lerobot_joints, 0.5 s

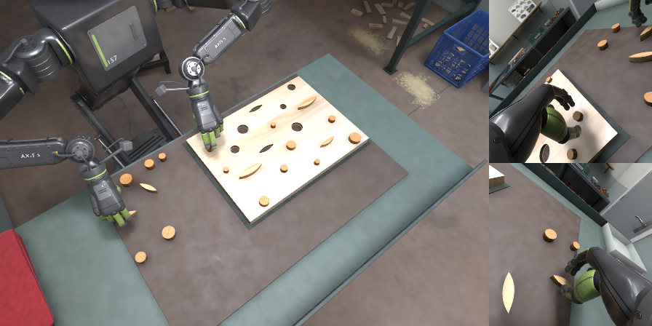R joints 87 75 -104 130 38 -73 88, 426 -319 56, 3 -1 -100, 93 -36 4, 26, tips 15 27 125, 24 67 125, 6 67 125, -10 40 66, -21 39 60. L joints 98 28 -109 123 45 -64 86, 432 9 83, 6 -2 -100, -91 41 -7, 40, tips 15 -19 125, 23 -74 125, 6 -74 125, -10 -40 66, -22 -39 60. Torso joints 385. Base. Camera 921 -352 937, -34 38 -86, 74 67 0
{"right_j1.pos": 87.5, "right_j2.pos": 75.0, "right_j3.pos": -104.2, "right_j4.pos": 130.3, "right_j5.pos": 38.4, "right_j6.pos": -72.6, "right_j7.pos": 88.3, "right_grip.pos": 27, "right_thumb_x.pos": 14.9, "right_thumb_y.pos": 26.5, "right_thumb_z.pos": 124.6, "right_index_x.pos": 23.5, "right_index_y.pos": 67.3, "right_index_z.pos": 125.4, "right_middle_x.pos": 6.3, "right_middle_y.pos": 67.2, "right_middle_z.pos": 125.1, "right_ring_x.pos": -9.5, "right_ring_y.pos": 40.2, "right_ring_z.pos": 65.9, "right_little_x.pos": -21.1, "right_little_y.pos": 39.1, "right_little_z.pos": 59.8, "left_j1.pos": 98.2, "left_j2.pos": 28.1, "left_j3.pos": -109.4, "left_j4.pos": 122.6, "left_j5.pos": 44.6, "left_j6.pos": -63.9, "left_j7.pos": 85.6, "left_grip.pos": 42, "left_thumb_x.pos": 14.8, "left_thumb_y.pos": -19.2, "left_thumb_z.pos": 124.7, "left_index_x.pos": 23.3, "left_index_y.pos": -74.2, "left_index_z.pos": 125.3, "left_middle_x.pos": 6.3, "left_middle_y.pos": -74.3, "left_middle_z.pos": 125.4, "left_ring_x.pos": -10.1, "left_ring_y.pos": -40.0, "left_ring_z.pos": 65.9, "left_little_x.pos": -21.7, "left_little_y.pos": -38.6, "left_little_z.pos": 59.6, "t1.pos": 385.4, "forward.pos": 0.0, "left.pos": 0.0, "turn_left.pos": 0.0}

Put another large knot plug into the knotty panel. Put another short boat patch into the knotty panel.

{"right_j1.pos": 87.3, "right_j2.pos": 74.9, "right_j3.pos": -104.3, "right_j4.pos": 130.4, "right_j5.pos": 38.1, "right_j6.pos": -72.6, "right_j7.pos": 88.5, "right_grip.pos": 27, "right_thumb_x.pos": 14.7, "right_thumb_y.pos": 26.6, "right_thumb_z.pos": 124.6, "right_index_x.pos": 23.3, "right_index_y.pos": 67.6, "right_index_z.pos": 125.4, "right_middle_x.pos": 6.3, "right_middle_y.pos": 67.1, "right_middle_z.pos": 125.1, "right_ring_x.pos": -9.5, "right_ring_y.pos": 40.2, "right_ring_z.pos": 66.0, "right_little_x.pos": -20.8, "right_little_y.pos": 39.1, "right_little_z.pos": 59.9, "left_j1.pos": 95.7, "left_j2.pos": 8.9, "left_j3.pos": -105.7, "left_j4.pos": 119.3, "left_j5.pos": 45.5, "left_j6.pos": -70.7, "left_j7.pos": 91.7, "left_grip.pos": 42, "left_thumb_x.pos": 15.5, "left_thumb_y.pos": -19.6, "left_thumb_z.pos": 124.7, "left_index_x.pos": 23.3, "left_index_y.pos": -74.3, "left_index_z.pos": 125.2, "left_middle_x.pos": 6.2, "left_middle_y.pos": -74.4, "left_middle_z.pos": 125.3, "left_ring_x.pos": -10.1, "left_ring_y.pos": -39.9, "left_ring_z.pos": 66.0, "left_little_x.pos": -21.5, "left_little_y.pos": -38.7, "left_little_z.pos": 59.7, "t1.pos": 386.9, "forward.pos": 0.1, "left.pos": 0.0, "turn_left.pos": 0.0}
